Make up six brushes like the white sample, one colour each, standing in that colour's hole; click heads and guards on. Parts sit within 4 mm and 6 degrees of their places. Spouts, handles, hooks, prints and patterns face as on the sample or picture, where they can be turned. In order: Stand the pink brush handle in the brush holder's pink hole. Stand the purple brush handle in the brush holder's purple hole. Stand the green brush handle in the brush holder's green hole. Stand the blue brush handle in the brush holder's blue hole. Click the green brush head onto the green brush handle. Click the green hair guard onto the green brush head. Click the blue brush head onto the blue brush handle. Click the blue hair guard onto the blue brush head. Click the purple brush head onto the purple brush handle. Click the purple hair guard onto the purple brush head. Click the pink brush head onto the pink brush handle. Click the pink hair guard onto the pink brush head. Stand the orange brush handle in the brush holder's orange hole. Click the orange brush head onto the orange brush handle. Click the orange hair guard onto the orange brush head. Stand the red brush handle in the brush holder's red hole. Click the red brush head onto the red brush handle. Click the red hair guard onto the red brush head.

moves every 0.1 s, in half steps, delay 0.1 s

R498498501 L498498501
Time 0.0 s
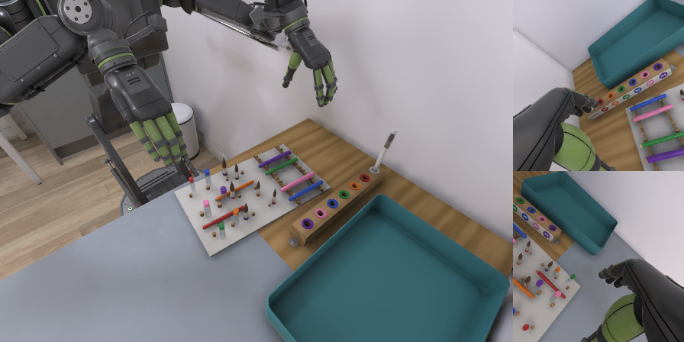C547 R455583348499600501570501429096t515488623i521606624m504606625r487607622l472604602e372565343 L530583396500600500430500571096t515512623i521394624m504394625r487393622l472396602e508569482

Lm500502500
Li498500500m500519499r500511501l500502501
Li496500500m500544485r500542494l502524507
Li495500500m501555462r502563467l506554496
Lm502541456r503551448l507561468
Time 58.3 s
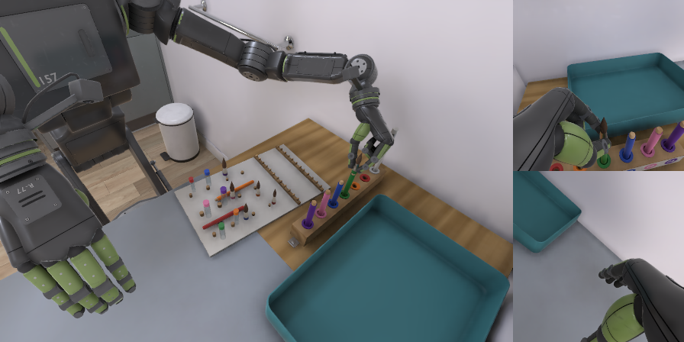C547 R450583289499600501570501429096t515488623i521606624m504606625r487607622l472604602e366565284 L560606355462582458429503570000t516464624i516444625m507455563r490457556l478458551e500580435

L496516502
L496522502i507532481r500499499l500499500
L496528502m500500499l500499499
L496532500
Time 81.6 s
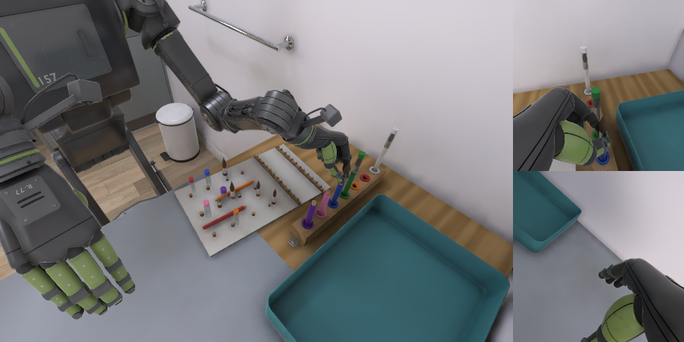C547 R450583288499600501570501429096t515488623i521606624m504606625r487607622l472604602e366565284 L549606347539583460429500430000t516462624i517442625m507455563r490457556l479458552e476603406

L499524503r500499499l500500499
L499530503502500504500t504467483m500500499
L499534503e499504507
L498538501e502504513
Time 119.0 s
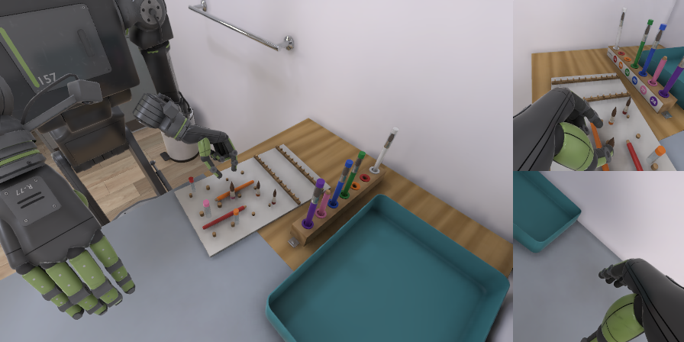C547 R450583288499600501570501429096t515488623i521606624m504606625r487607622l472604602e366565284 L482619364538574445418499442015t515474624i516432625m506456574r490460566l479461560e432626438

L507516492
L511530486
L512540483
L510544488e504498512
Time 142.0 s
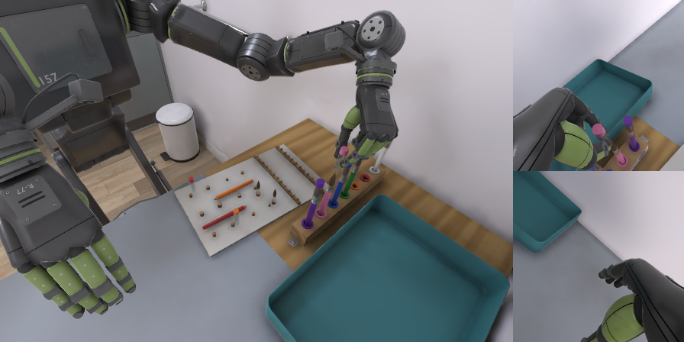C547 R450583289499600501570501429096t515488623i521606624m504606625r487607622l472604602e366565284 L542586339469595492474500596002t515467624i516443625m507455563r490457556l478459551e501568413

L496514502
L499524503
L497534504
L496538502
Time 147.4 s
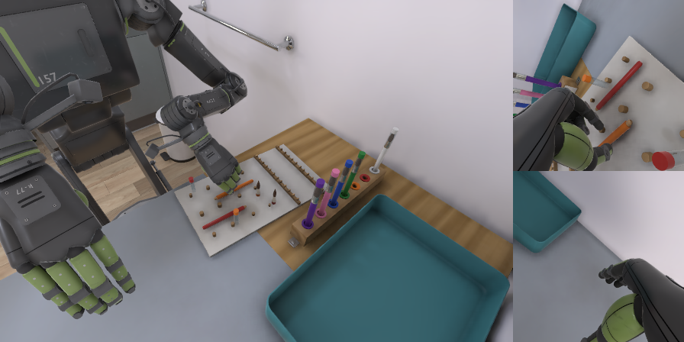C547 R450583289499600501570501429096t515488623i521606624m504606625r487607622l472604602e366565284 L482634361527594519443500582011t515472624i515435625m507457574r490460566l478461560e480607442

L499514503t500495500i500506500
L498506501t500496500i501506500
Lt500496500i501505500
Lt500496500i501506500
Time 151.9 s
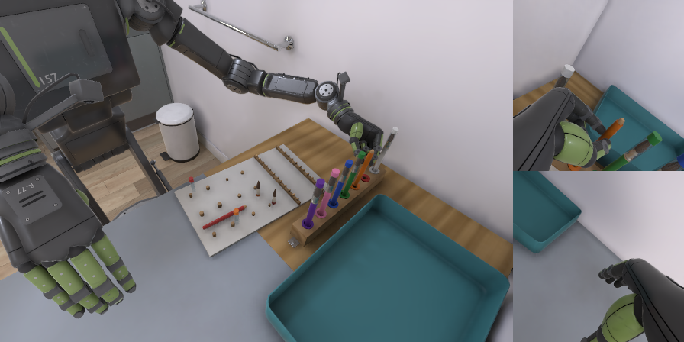C547 R450583289499600501570501429096t515488623i521606624m504606625r487607622l472604602e366565284 L569609363482535408402498518000t516465624i516443626m507456568r490459561l479460555e487599449

L496494500
L496494500
hold
hold
hold
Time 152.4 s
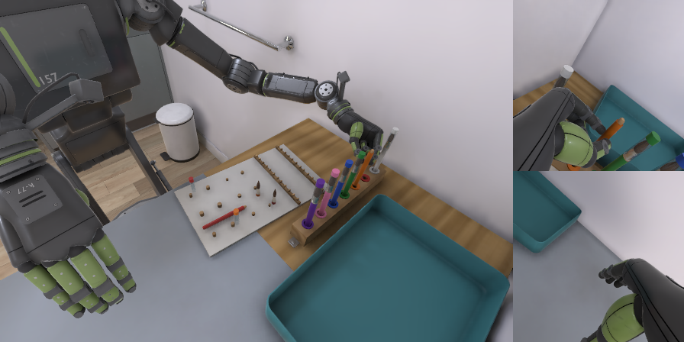C547 R450583289499600501570501429096t515488623i521606624m504606625r487607622l472604602e366565284 L569609363482535408402498518000t516465624i516443626m507456568r490459561l479460555e487598450

L499498503499500498500
L498500505
L498502505499500498500
L498502505498500496500
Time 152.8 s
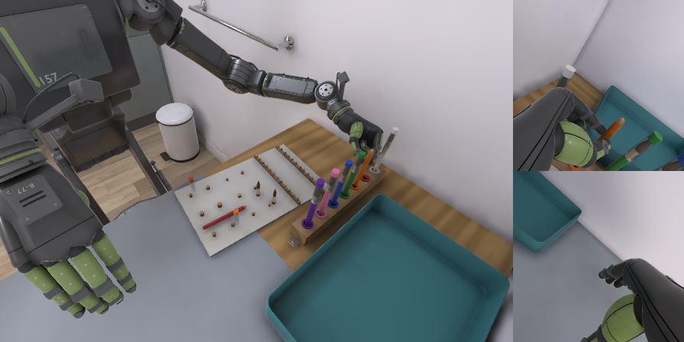C547 R450583289499600501570501429096t515488623i521606624m504606625r487607622l472604602e366565284 L569609364482534408402499518000t516465624i516443626m507456568r490459561l479460555e487599449

L497504504
L496508502
L498508501
L497508499
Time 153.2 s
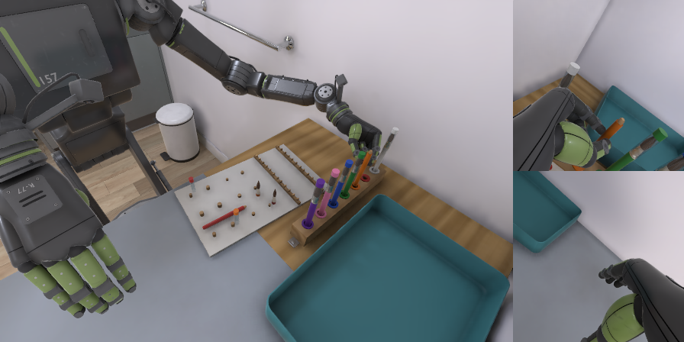C547 R450583289499600501570501429096t515488623i521606624m504606625r487607622l472604602e366565284 L569611364483534408402500518000t516465624i516443626m507456568r490459561l479460555e486600449

L497506499
L496506502
L496502502
hold
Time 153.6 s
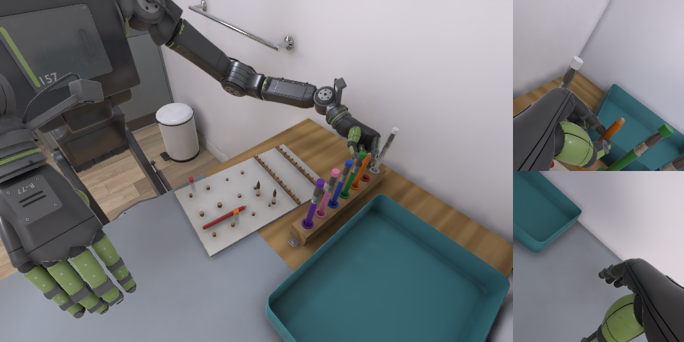C547 R450583289499600501570501429096t515488623i521606624m504606625r487607622l472604602e366565284 L569613364483534408402500518000t516465624i516443626m507456568r490459561l479460555e486600448

hold
L497508499
L497522499
L497526499
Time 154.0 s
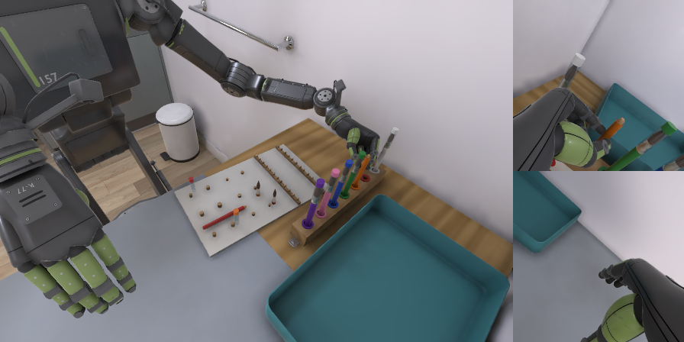C547 R450583289499600501570501429096t515488623i521606624m504606625r487607622l472604602e366565284 L569615364483534408402500518000t516465624i516443626m507456568r490459561l479460555e485601448

L496522500
L496514500
Lt500496499i500504499
L497500499t500499500i500501500
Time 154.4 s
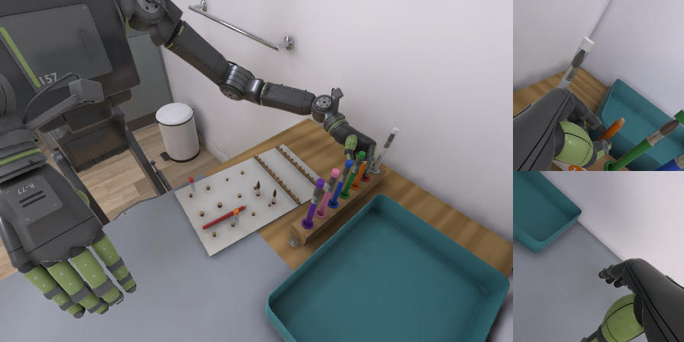C547 R450583289499600501570501429096t515488623i521606624m504606625r487607622l472604602e366565284 L569620364483534408402500518000t516465624i516443626m507456568r490459561l479460555e484602446

L497500499t500501500i500499500
Lt500503500i500497500
Lt501505500i500495500
Lt500508500i499492499m500500502r500500502l500500502
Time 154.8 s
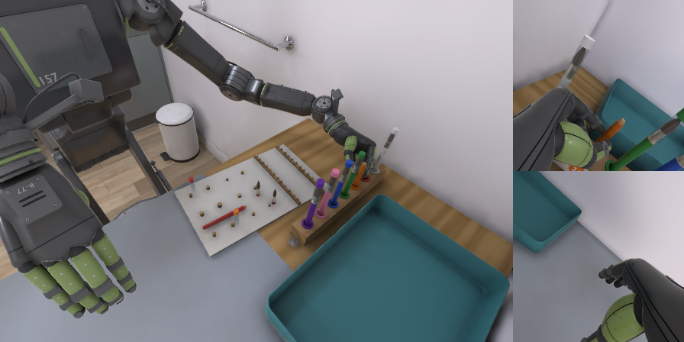C547 R450583289499600501570501429096t515488623i521606624m504606625r487607622l472604602e366565284 L569621364483534408402500518003t515467624i516441626m507456568r490459561l479460555e484602445

Lt500504500i499494499m500500505r500501503l500501503
Lt499501500m500500505
L497496504m500501503r500500502l500501503
L498490510m499500502r500500502
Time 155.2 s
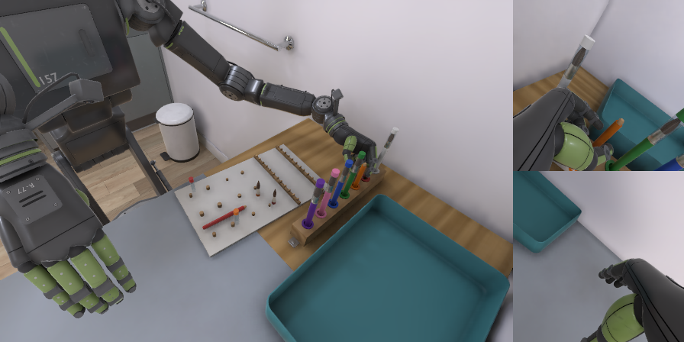C547 R450583289499600501570501429096t515488623i521606624m504606625r487607622l472604602e366565284 L569621364483534408402500518011t515472624i515434625m507457572r490460563l479461557e484602445

L497482517
L486468525i500501500r500500502
L469454528504500498500
L444442519508502498500m500500501
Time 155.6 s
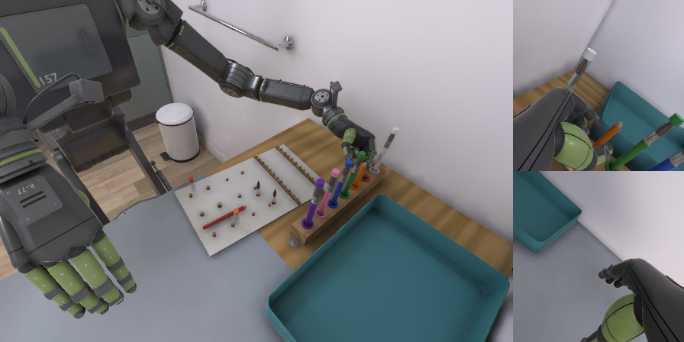C547 R450583289499600501570501429096t515488623i521606624m504606625r487607622l472604602e366565284 L567616368483534408402500518011t515471624i515434625m506457574r490460566l478461559e484602450

L421436508513504498500
L408434499516506496500
L404434492515506495500
L405434489516506496500
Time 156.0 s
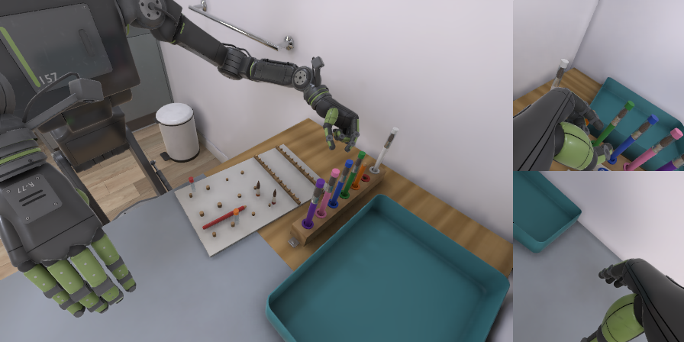C547 R450583289499600501570501429096t515488623i521606624m504606625r487607622l472604602e366565284 L550603370482545412402501520011t515471624i515435625m506457574r490460566l478461559e481597468

L408436490516506496500t500501500i500499500
L407436492516506496500
L404440492516506496500
L403448490518506496500
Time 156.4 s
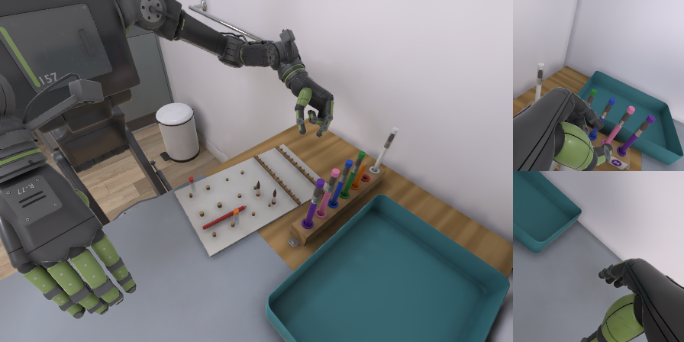C547 R450583289499600501570501429096t515488623i521606624m504606625r487607622l472604602e366565284 L530590369481556419403501524012t515472625i515434625m506457574r490460566l478461559e481590477

L402462491522508496500
L406496491526508494500
L420530491528508493500
L450564494526508494500
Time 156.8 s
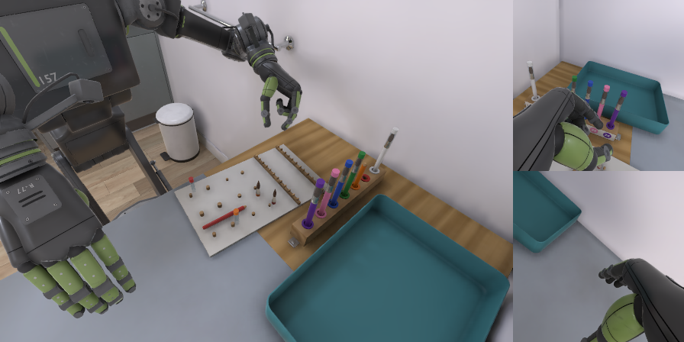C547 R450583289499600501570501429096t515488623i521606624m504606625r487607622l472604602e366565284 L512585368480568429404501528012t515472625i515434625m506457574r490460566l478461559e484585477

L476590496522506496500
L490600498516506496500
L497594499513504496500
L498582501510502497500
